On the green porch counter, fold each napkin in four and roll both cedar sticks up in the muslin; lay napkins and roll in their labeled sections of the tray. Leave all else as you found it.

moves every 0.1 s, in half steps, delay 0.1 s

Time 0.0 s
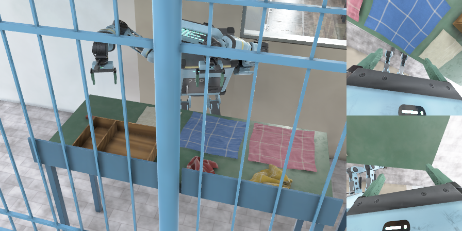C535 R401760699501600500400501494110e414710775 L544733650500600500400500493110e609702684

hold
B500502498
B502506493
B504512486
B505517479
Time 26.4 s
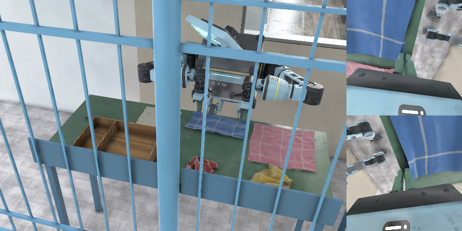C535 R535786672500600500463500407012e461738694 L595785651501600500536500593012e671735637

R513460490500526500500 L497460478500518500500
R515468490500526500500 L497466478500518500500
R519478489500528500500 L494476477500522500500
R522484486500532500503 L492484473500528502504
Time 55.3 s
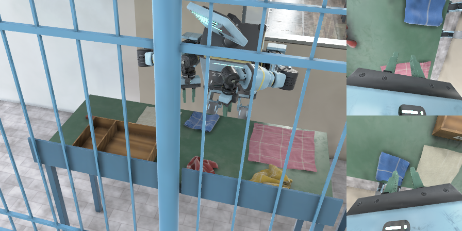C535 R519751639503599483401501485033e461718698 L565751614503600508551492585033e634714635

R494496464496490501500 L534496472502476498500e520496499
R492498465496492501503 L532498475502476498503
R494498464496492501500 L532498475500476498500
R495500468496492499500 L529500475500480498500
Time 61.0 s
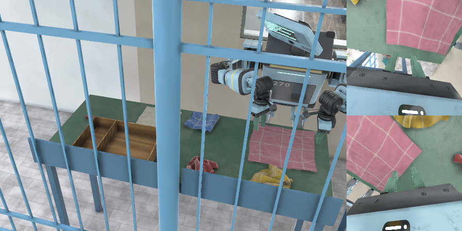C535 R600756591506599491424498435036e558721660 L663757571502600506526493596036e725716609

R485536470507464507500 L496538474496500501500
R485536470505466505500 L496540474
R485536472505468505500 L494538477498500500500
R486536474505470505500 L494538477498500500500
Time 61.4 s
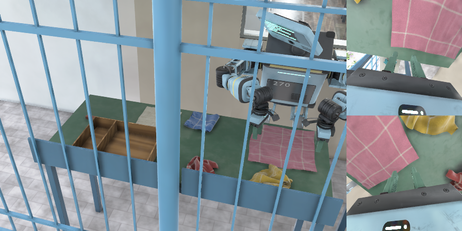C535 R597763585503600497443499418036e565724656 L662765566501600505526495596036e722721609

R486538474505472503500 L497538478
R488544474504476501500 L497542480498500500500e490512502
R490552475504478499500 L495546481
R490556477502480500500 L495548483
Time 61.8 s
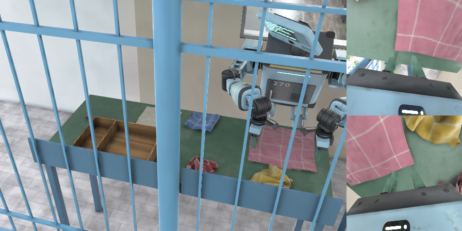C535 R594772579501600501462501408036e572727652 L661773561501600504526496596036e719724609

R491552479502482500500 L496550485
R494532489 L498530490
R499510496500496500500
hold
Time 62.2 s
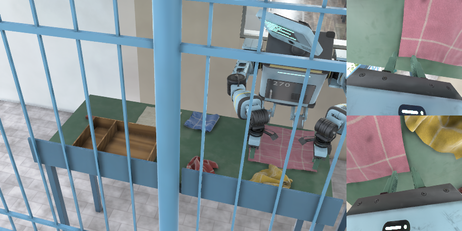C535 R593782575501600504473504404036e578732649 L660782558501600504526496596036e715729609

hold
R500508500 L498508500
R502516500 L498514498
R502522500 L500520498
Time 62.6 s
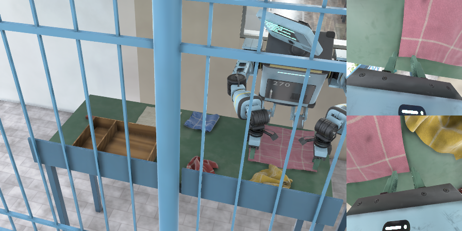C535 R593783575501600503474503404036e578732649 L660783558501600503526497596036e716729609

R504522499 L500520500
R504522501e498504500 L500520500
R502518502 L500516500
L500510500
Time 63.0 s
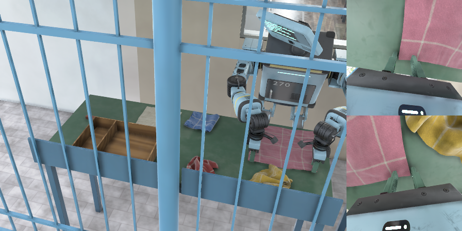C535 R593788575501600503474503404036e578734649 L660787558501600503526496596036e715731609

R500502500
hold
hold
R500502500
R500504500 L500502500
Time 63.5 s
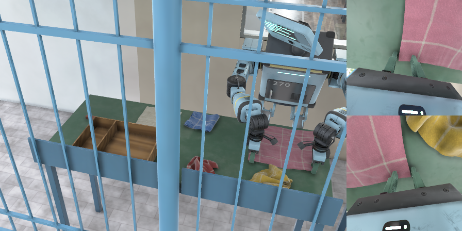C535 R593789575501600503474503404036e578734649 L660788558501600503526496596036e715732609

R500506500 L500506500
L500506500
R500504500 L500504500
R500506500 L498504500
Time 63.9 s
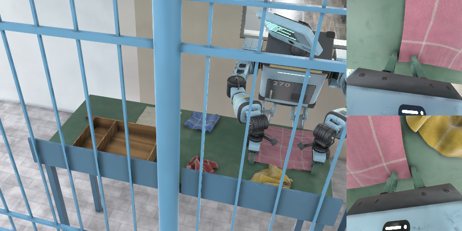C535 R593790575501600503474503404036e578735649 L660789557501600503526497596036e715733609

R500506500 L498506500
R500506500
R502506502500500500496 L500506502500500500496
L501506504
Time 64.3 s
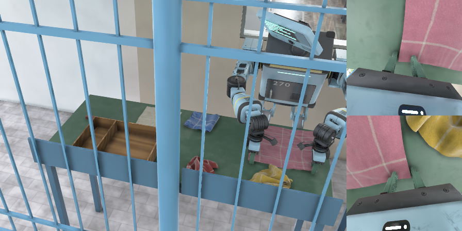C535 R593790575501600503474503404036e578735649 L660789557501600503526497596036e715733609

R503508504502500500493 L501506504502502500492
R501506504502500500495 L501506504
R501506504500500500494 L501506504502500500495
R501506506 L501506506
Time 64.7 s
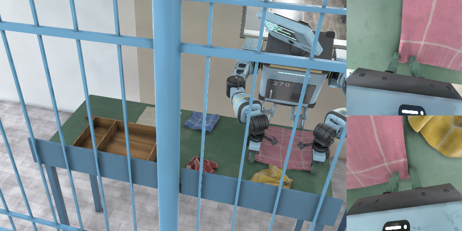C535 R594790576501600503474503404024e577735649 L660789558501600503527497596024e716733609

R501506506500500500497 L503506506500500500497
L503506506
R501506504502500500496 L503506504500500500496
R501506506 L501506504
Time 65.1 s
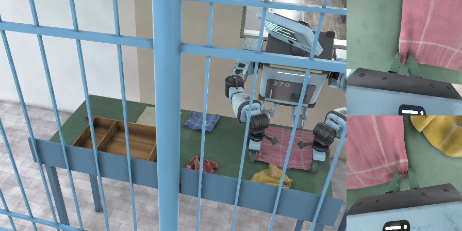C535 R594790577501600503474503404017e576735650 L660789559501600503527497596016e717733608

R499506504500502500496 L501506504500500500497
R499506504 L503506506
R501506506500500500494 L503506506502500500494
R502506510502500500494 L503506508502500500494
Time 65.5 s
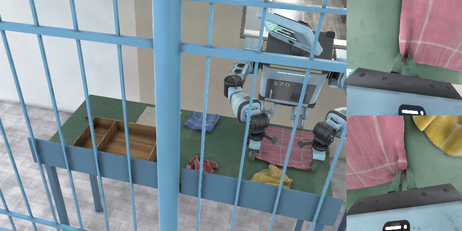C535 R594790578501600503473503404006e574735651 L661789560501600503527497596006e719733608

R501508508 L503506508
hold
R500506502
hold
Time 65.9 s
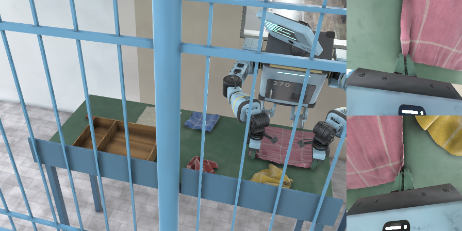C535 R595790579501600503473503404003e573735651 L661789561501600503527497596005e720733608

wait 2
R501494506498500500500 L503494506498500500500
R502484512496500501500 L504482512496500501500
R502474514494500501495 L504474514494500501495
R504470515494500501500 L504472515494500501500
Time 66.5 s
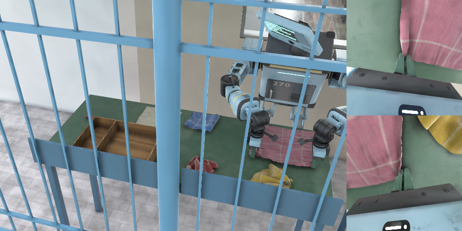C535 R595788580500600501473501404002e570735652 L661787563500600501527499596003e723732608

R504470515494500501500 L504470515496500503500
R505470517494500501500 L505470517496500503500
R505470519494500501500 L505470519494500503500
R505470521494500503500 L506468523492500501500
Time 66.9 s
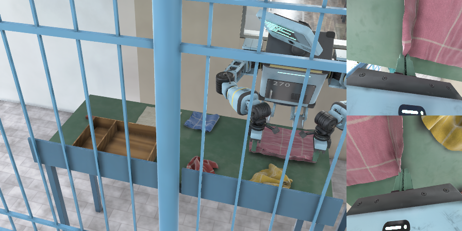C535 R596781584499600496474496404002e564732656 L662781566499600497527503596002e728729608

R508470525494500503500 L508470525494500501500
R508470527494500501500 L509470529494500501500
R509470531494500501500 L509470531494500503500e529476504
R509470533492500501500 L510470535492500503500e533480505
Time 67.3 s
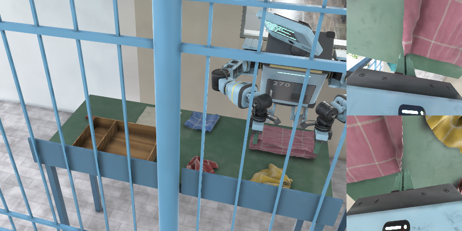C535 R597774590498600492474491404002e559730659 L664774572498600491527509596002e734726608

R510472535492500501500 L510472537492500503500e531482505
R512476539492500503500e475482522 L510476539492500501500
R512480541492500503500 L510478541492500501500
R512482541492500501500 L513482543492500503500
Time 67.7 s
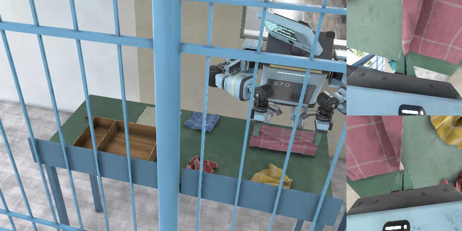C535 R600769598496599485474485405002e553727664 L666768580496599485526515595002e741721610

R512486541492500501500 L513486543492500503500
R513490543492500503500 L513490543492500501500
R511494543492500503500 L513494543494500501500
R510496541494500501500 L510498541494500503500
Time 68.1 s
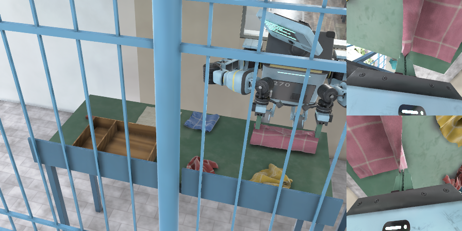C535 R602766607494598479474478406002e549725668 L669765590494598479526522594002e747720611

R512500537494500501500 L510500539494500503500
R512506535494500501500 L510504537494500501500
R509508533494500501500 L510506535494500501500
R509508531494500501500e488496514 L509506533494500501500
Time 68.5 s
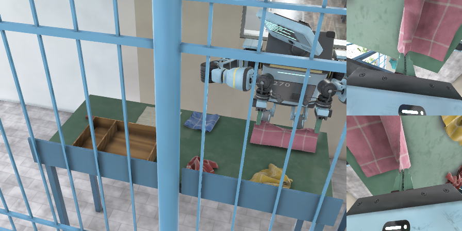C535 R604766615493596474474473407002e545726672 L671766598493596475526526593002e751719612

R509508529494500503500 L509508529494500501500e511492504
R508510527494500503500 L508510527494500501500e507496503
R508512527496500501500 L508512527e508506501
R508512523496500501500 L506512525496500503500e504506501
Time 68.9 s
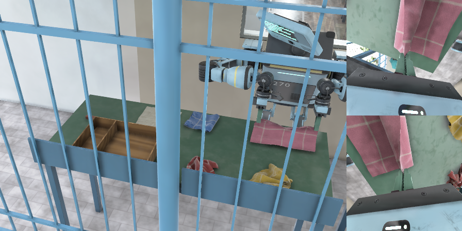C535 R606768621492595470475469408002e543726674 L673768605492595470525531592002e753719613

R504510514 L502510516e504500501
hold
hold
hold
